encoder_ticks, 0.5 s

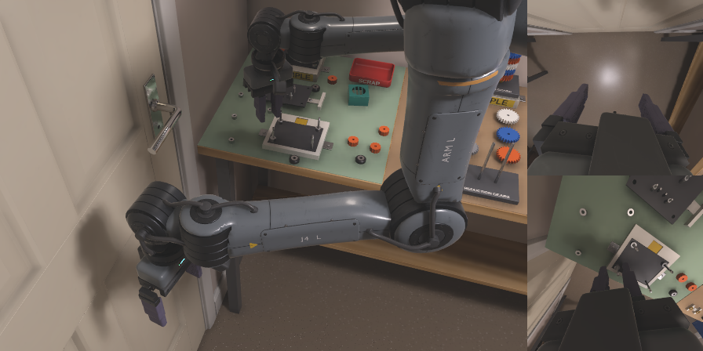R joints 1 0 -25 90 13 -92 49, 409 -95 80, 0 0 -100, -59 -80 0, 27. L joints -10 -6 31 101 -27 -90 -4, 330 380 71, 0 0 -100, 0 -100 0, 94. Torso joints 786. Base. Camera -23 729 852, 33 -61 -72, -88 -47 0
2064,2046,1761,3074,2195,1003,2602,27,1938,1983,2395,3201,1743,1024,2000,94,786,0,0,2048

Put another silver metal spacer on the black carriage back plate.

2206,1960,1768,2827,2190,1093,2617,27,1938,1982,2396,3200,1743,1024,1999,94,786,0,0,2048
